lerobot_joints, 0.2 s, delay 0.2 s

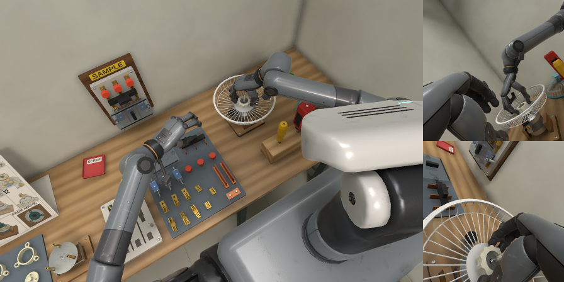R joints 20 56 -30 111 54 -57 6, 574 -221 129, 0 0 -100, 82 57 0, 47, tips 17 14 123, 26 77 124, 6 78 124, -13 40 67. L joints 15 50 -28 121 100 -32 -47, 507 21 218, 23 -64 -73, -25 69 -68, 40, tips 17 -19 124, 26 -75 124, 6 -75 125, -13 -40 67. Torso joints 721. Base. Camera 58 140 928, 47 -18 -87, -50 -86 -9
{"right_j1.pos": 19.7, "right_j2.pos": 55.8, "right_j3.pos": -30.3, "right_j4.pos": 111.0, "right_j5.pos": 54.3, "right_j6.pos": -57.4, "right_j7.pos": 6.3, "right_grip.pos": 49, "right_thumb_x.pos": 16.6, "right_thumb_y.pos": 13.8, "right_thumb_z.pos": 123.3, "right_index_x.pos": 26.3, "right_index_y.pos": 76.9, "right_index_z.pos": 124.5, "right_middle_x.pos": 5.6, "right_middle_y.pos": 77.9, "right_middle_z.pos": 124.0, "right_ring_x.pos": -13.1, "right_ring_y.pos": 40.4, "right_ring_z.pos": 66.5, "left_j1.pos": 15.1, "left_j2.pos": 49.9, "left_j3.pos": -28.1, "left_j4.pos": 121.2, "left_j5.pos": 100.2, "left_j6.pos": -32.0, "left_j7.pos": -47.4, "left_grip.pos": 42, "left_thumb_x.pos": 17.0, "left_thumb_y.pos": -18.5, "left_thumb_z.pos": 123.7, "left_index_x.pos": 26.1, "left_index_y.pos": -74.8, "left_index_z.pos": 124.4, "left_middle_x.pos": 5.6, "left_middle_y.pos": -75.1, "left_middle_z.pos": 124.6, "left_ring_x.pos": -13.1, "left_ring_y.pos": -40.3, "left_ring_z.pos": 67.0, "t1.pos": 720.5, "forward.pos": 0.0, "left.pos": 0.0, "turn_left.pos": 0.0}

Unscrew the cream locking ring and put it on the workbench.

{"right_j1.pos": 20.3, "right_j2.pos": 55.6, "right_j3.pos": -30.4, "right_j4.pos": 110.0, "right_j5.pos": 54.9, "right_j6.pos": -57.2, "right_j7.pos": 5.7, "right_grip.pos": 50, "right_thumb_x.pos": 17.0, "right_thumb_y.pos": 14.8, "right_thumb_z.pos": 123.2, "right_index_x.pos": 26.2, "right_index_y.pos": 78.7, "right_index_z.pos": 124.8, "right_middle_x.pos": 5.6, "right_middle_y.pos": 79.0, "right_middle_z.pos": 125.0, "right_ring_x.pos": -13.1, "right_ring_y.pos": 40.4, "right_ring_z.pos": 66.6, "left_j1.pos": 15.1, "left_j2.pos": 49.8, "left_j3.pos": -28.1, "left_j4.pos": 121.0, "left_j5.pos": 100.3, "left_j6.pos": -32.1, "left_j7.pos": -47.5, "left_grip.pos": 42, "left_thumb_x.pos": 17.1, "left_thumb_y.pos": -18.6, "left_thumb_z.pos": 124.0, "left_index_x.pos": 25.8, "left_index_y.pos": -75.0, "left_index_z.pos": 124.5, "left_middle_x.pos": 5.6, "left_middle_y.pos": -75.3, "left_middle_z.pos": 124.7, "left_ring_x.pos": -13.1, "left_ring_y.pos": -39.8, "left_ring_z.pos": 66.3, "t1.pos": 720.5, "forward.pos": 0.0, "left.pos": 0.0, "turn_left.pos": 0.0}
